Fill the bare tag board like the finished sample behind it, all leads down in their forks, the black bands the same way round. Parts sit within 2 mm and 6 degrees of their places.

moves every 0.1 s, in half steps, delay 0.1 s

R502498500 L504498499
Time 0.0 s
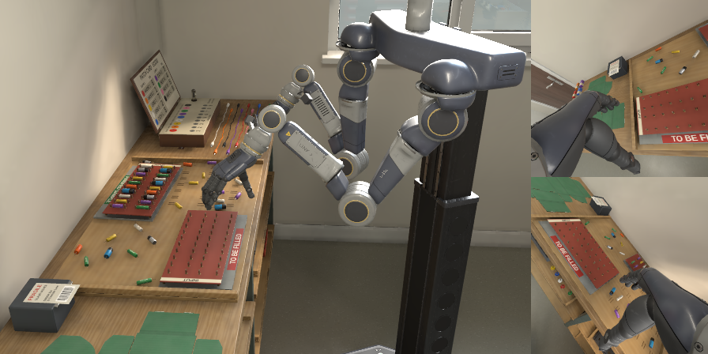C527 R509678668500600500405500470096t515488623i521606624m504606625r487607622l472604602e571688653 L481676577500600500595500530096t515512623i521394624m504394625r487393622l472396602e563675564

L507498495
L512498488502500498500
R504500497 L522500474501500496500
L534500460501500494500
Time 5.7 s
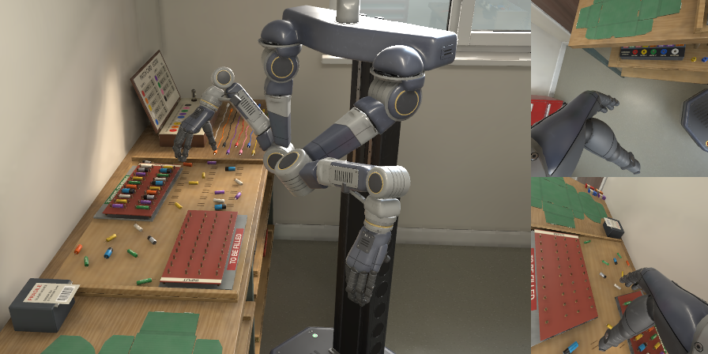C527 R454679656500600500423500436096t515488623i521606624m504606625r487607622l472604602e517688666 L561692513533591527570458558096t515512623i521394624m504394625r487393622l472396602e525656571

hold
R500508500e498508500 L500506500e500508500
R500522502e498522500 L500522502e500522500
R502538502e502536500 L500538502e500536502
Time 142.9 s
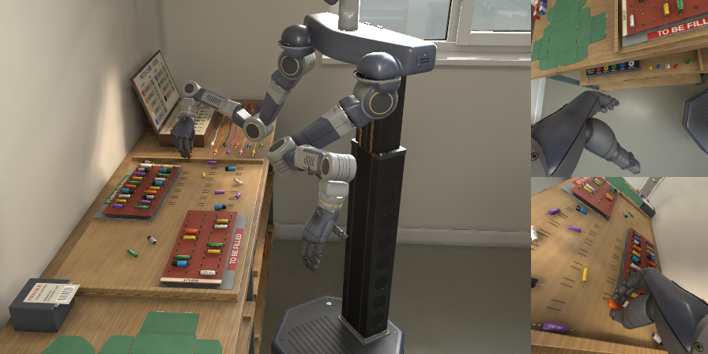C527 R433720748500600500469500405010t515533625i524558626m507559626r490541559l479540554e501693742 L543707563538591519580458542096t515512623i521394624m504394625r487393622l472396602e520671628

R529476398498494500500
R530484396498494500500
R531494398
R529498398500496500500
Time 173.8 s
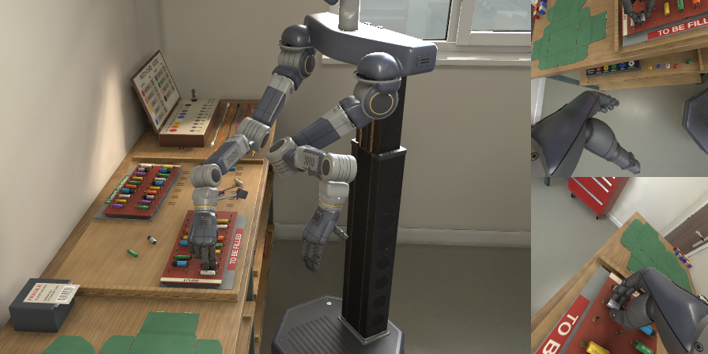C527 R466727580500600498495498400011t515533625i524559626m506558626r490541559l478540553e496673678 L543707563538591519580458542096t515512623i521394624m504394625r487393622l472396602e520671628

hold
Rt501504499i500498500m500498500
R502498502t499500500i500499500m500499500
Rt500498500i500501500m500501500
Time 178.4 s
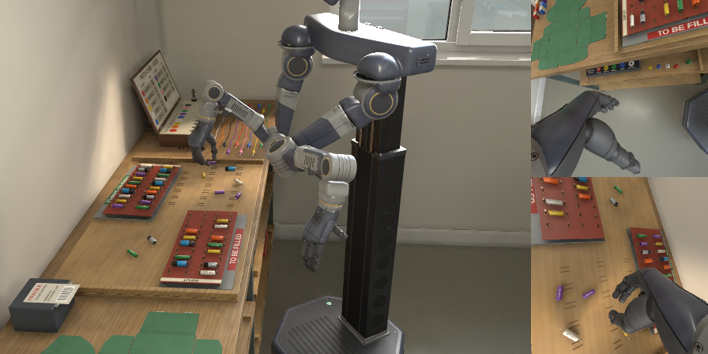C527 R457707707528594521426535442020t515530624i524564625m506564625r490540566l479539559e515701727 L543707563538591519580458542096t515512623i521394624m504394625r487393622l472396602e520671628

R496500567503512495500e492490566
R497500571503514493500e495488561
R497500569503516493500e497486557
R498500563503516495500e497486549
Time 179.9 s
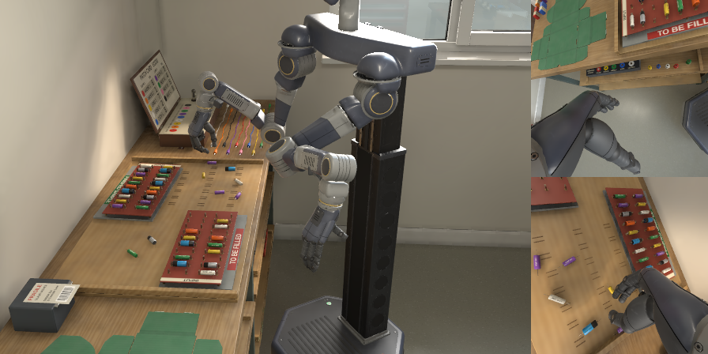C527 R456707732538591519420542458020t515530624i524564625m506564625r490540566l479539559e514697748 L543707563538591519580458542096t515512623i521394624m504394625r487393622l472396602e520671628

hold
hold
B500499495
B499498482
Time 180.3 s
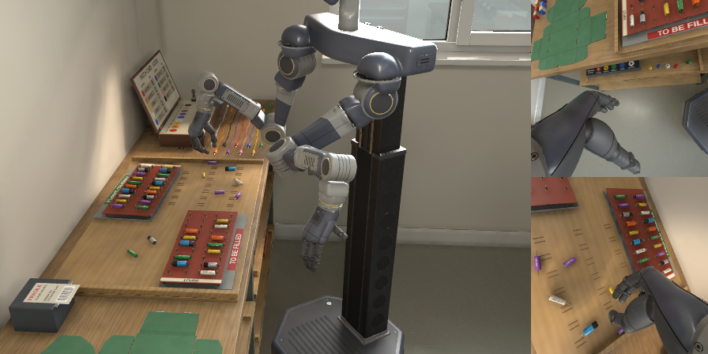C527 R456707732538591519420542458020t515530624i524564625m506564625r490540566l479539559e514697747 L543707563538591519580458542096t515512623i521394624m504394625r487393622l472396602e520671628

B498496466
B497494451
B497493440
B497492434
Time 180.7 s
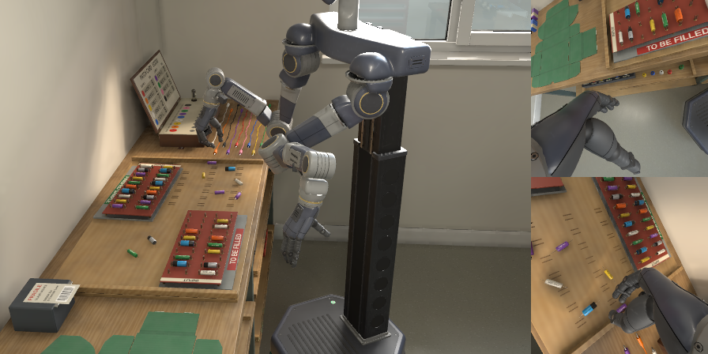C527 R462707747540591515415542468020t515530624i524564625m506564625r490540566l479539559e520697755 L529707570540591515585458532096t515512623i521394624m504394625r487393622l472396602e515671635

B496492434
B496492439
B497494447
B498496460
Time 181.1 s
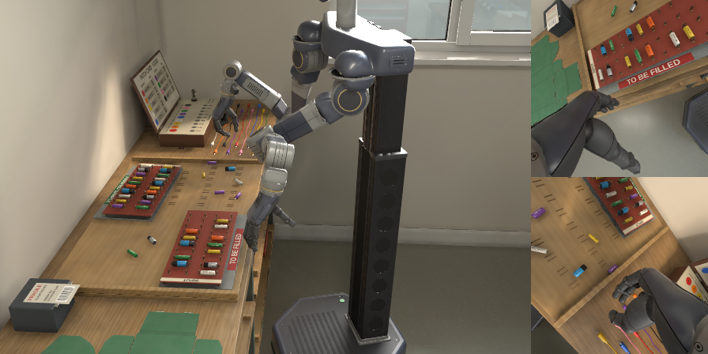C527 R475707772542591507411542485020t515530624i524564625m506564625r490540566l479539559e535697768 L507707586542591507589458515096t515512623i521394624m504394625r487393622l472396602e506671652

B499498477
B500499490
B500498487
B500496472
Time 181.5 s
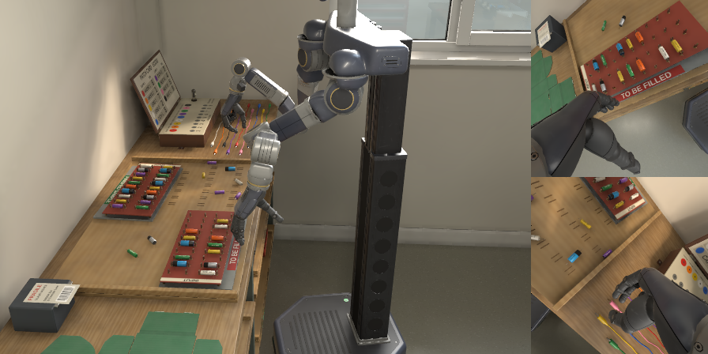C527 R481707779542591504410542490020t515530624i524564625m506564625r490540566l479539559e541697773 L501707591542591504590458509096t515512623i521394624m504394625r487393622l472396602e503671659

B500494455
B500492443
B499491435
B499491433
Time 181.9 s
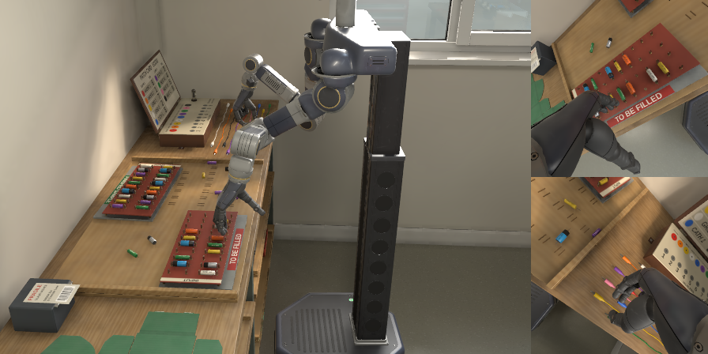C527 R494707795542591498409542504020t515530624i524564625m506564625r490540566l479539559e551697779 L486707606542591498591458496096t515512623i521394624m504394625r487393622l472396602e499671671

B500492436
B500493444
B500495456
B500497472
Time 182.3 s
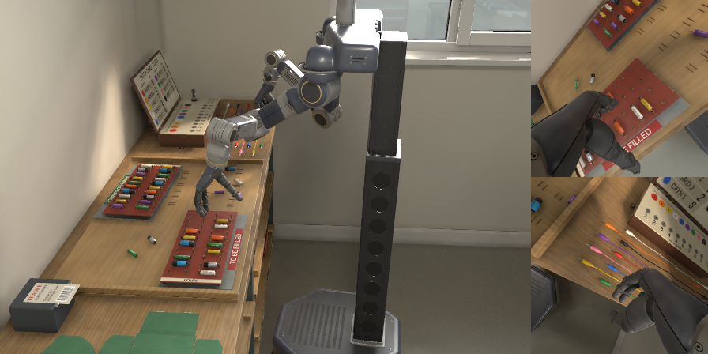C527 R513707811541591491411542519020t515530624i524564625m506564625r490540566l479539559e568697785 L472707626541591491589458481096t515512623i521394624m504394625r487393622l472396602e496671690

B500499489
hold
hold
hold
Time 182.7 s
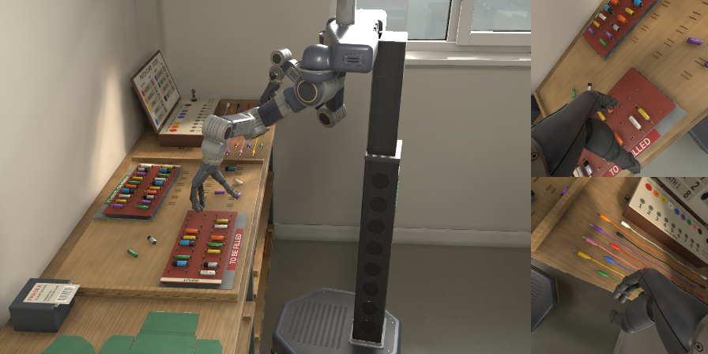C527 R518707815541591489412542523020t515530624i524564625m506564625r490540566l479539559e572697787 L469707632541591488587458476096t515512623i521394624m504394625r487393622l472396602e496671694

hold
hold
hold
Li501500500r500508501l500501501
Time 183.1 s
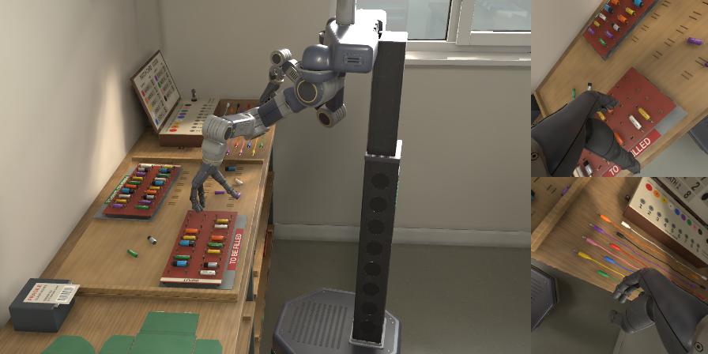C527 R518707814541591489412542523020t515530624i524564625m506564625r490540566l479539559e572697787 L469707631541591489587458476096t515512623i521394624m504394625r487393622l472396602e496671694

Li502500500m501500500r500538496l502520507
Lm502500500r502563471l505552499
Li502500500r502555450l507563472
Lr502529450l505543453
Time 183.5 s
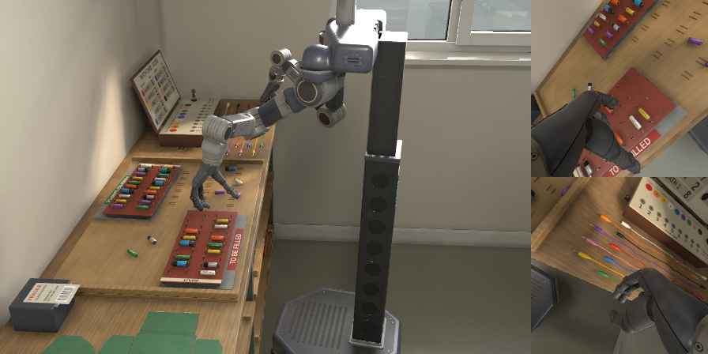C527 R518707814541591489412542523020t515530624i524564625m506564625r490540566l479539559e572697787 L469707631541591489587458476096t515512623i523395624m505394625r488445608l474432608e496671694

Lr501507474l502516460
Lr501501494l500501483
Lr501500498l501500497
Lr500499496l501499496
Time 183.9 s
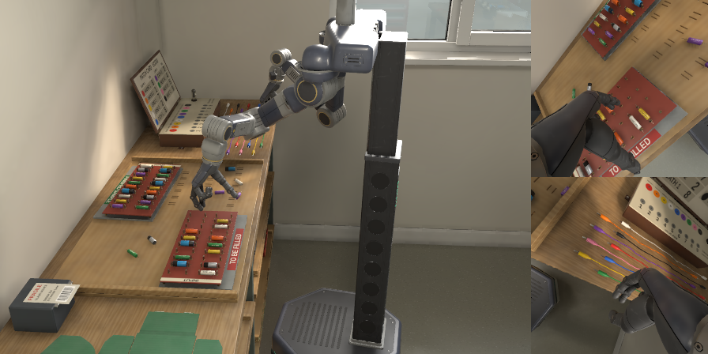C527 R518707814541591489412542523020t515530624i524564625m506564625r490540566l479539559e572697787 L469707631541591489587458476096t515512623i524395624m506394625r490461570l478462563e496671694

L499498496
L497496494498500502500l500500498
L493492493494500503500l500500499e505510495
L489488494492500503500e509518491
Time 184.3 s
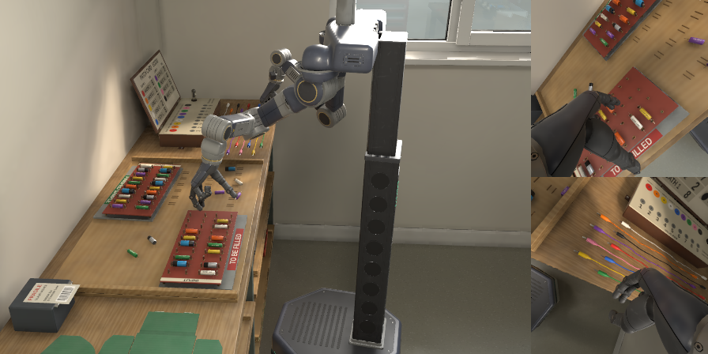C527 R518707814541591489412542523020t515530624i524564625m506564625r490540566l479539559e572697787 L468707631540591488588458477096t515512623i524395624m506394625r490460566l479461560e496671694

L485486492493502505500e508518489
L482484491493502507500e510520486
L478482491491502507500e512522484
L477482495489504508500e513526482
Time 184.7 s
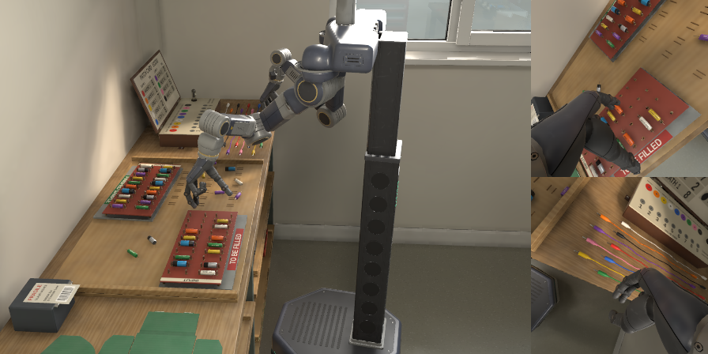C527 R518707814541591489412542523020t515530624i524564625m506564625r490540566l479539559e572697787 L464703629536591482589460478096t515512623i524395624m506394625r490460566l479461559e498675692

L476480500489506508500e515528479
L474480504489506508500e516530475
L473482508489508508500e520532473
L474484516489510508500e524532472
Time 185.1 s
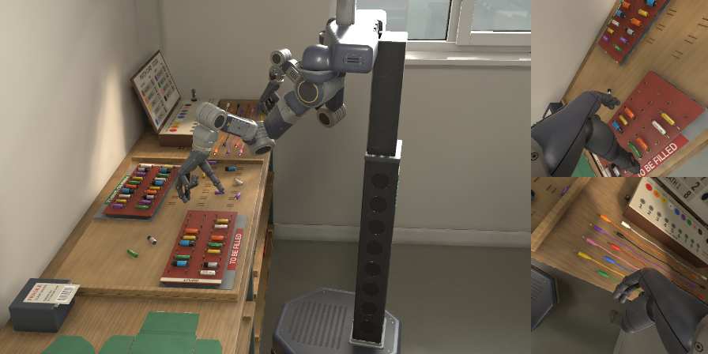C527 R518707814541591489412542523020t515530624i524564625m506564625r490540566l479539559e572697787 L459700629531591474590463478096t515512623i524395624m506394625r490460566l479461559e501681687

L473486524489512506500e526532470
L475490534491516505500e525532468
L474492542491518505500e525530468
L474492553493522505500e521524468
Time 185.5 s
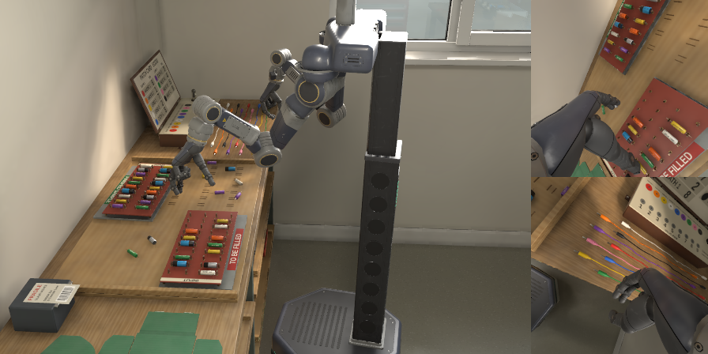C527 R518707814541591489412542523020t515530624i524564625m506564625r490540566l479539559e572697787 L451697635523590462589465471096t515512623i524395624m506394625r490460566l479461559e506688680

L473494561495526505500e517520469
L474498567495530507500e515518469
L477498572497530507500e512516470
L479494576499532506500e505510469
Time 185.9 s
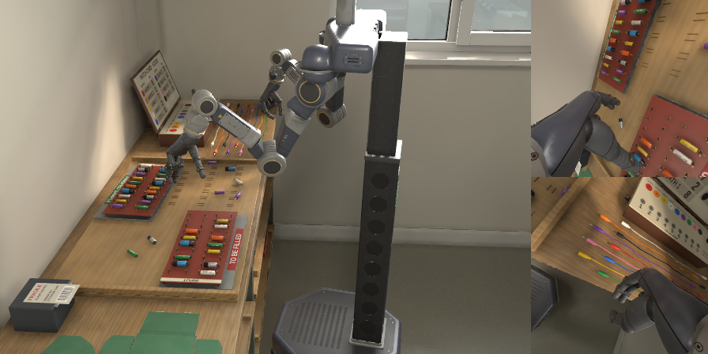C527 R518707814541591489412542523020t515530624i524564625m506564625r490540566l479539559e572697787 L445696649510588454583467455096t515512623i524395624m506394625r490460566l479461559e511693674

L480490578502532510500e501506469
L478488578504532512500e495504468
L482486580506532511500e491502467
L484482577508532513500e486498464
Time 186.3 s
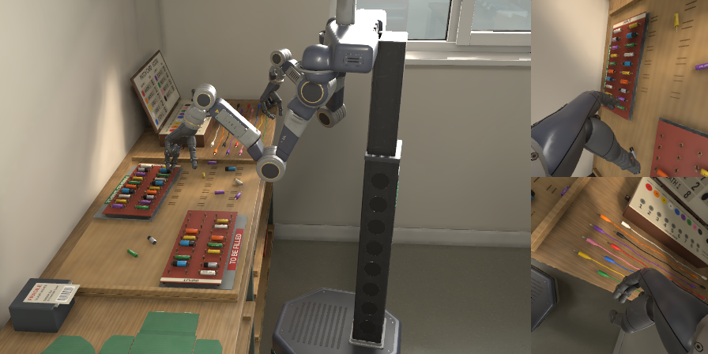C527 R518707814541591489412542523020t515530624i524564625m506564625r490540566l479539559e572697787 L439694667493589454572472436096t515512623i524395624m506394625r490460566l479461559e511695667

L483474573511532517500e482496460
L482466566511532519500e475490455
L483462557513530518500e472486452
L488464551515528516500e474484447
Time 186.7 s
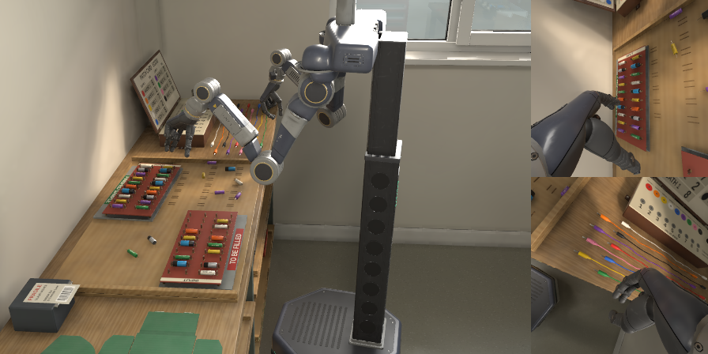C527 R518707814541591489412542523020t515530624i524564625m506564625r490540566l479539559e572697787 L435689682475589463559483421096t515512623i524395624m506394625r490460566l479461559e507693658

L495472545514526512500e475482443
L506484540511526506500e481482440
L515496534510524502500e487482439
L523504529510522498500e490480439
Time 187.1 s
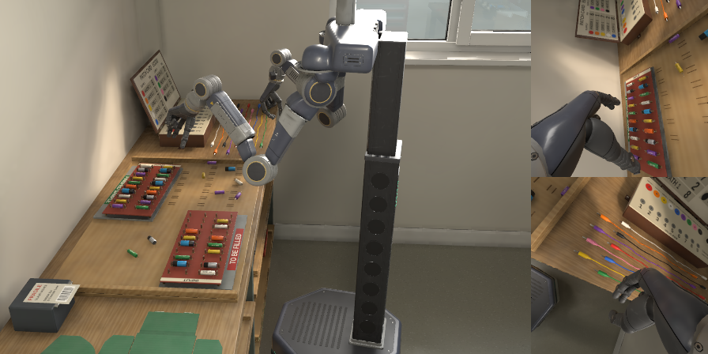C527 R518707814541591489412542523020t515530624i524564625m506564625r490540566l479539559e572697787 L433683694461589479540496408096t515512623i524395624m506394625r490460566l479461559e502690646

L530514522507520493500e495480440
L535522517506518489500e499480443
L538530510508516487500e504482445
L539534504506514485500e506482446
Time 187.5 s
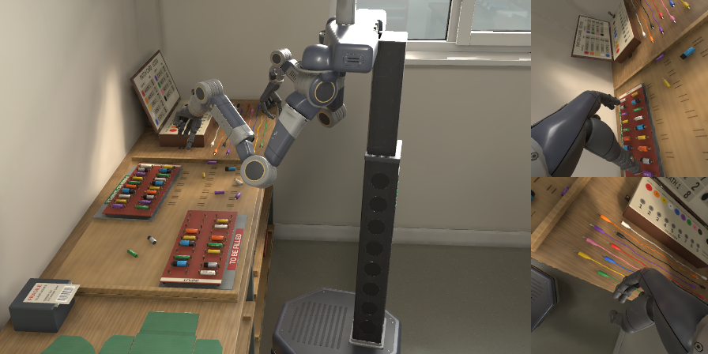C527 R518707814541591489412542523020t515530624i524564625m506564625r490540566l479539559e572696786 L440687699464593489526499404096t515512623i524395624m506394625r490460566l479461559e501685633

L542534499505510481500e506480450
L544536497505508479500e509480454
L543536493505506481500e512482458
L541534490505504481500e512484462
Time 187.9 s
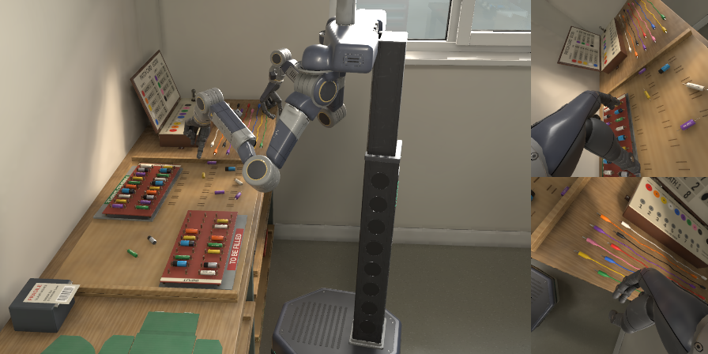C527 R518707814541591489412542523020t515530624i524564625m506564625r490540566l479539559e572697787 L449696700476597495519500402096t515512623i524395624m506394625r490460566l479461559e503681622

L539530490505502481500e513484466
L537528488503500481500e512486472
L535524489503500483500e510488476
L529520491502500486500e509490478
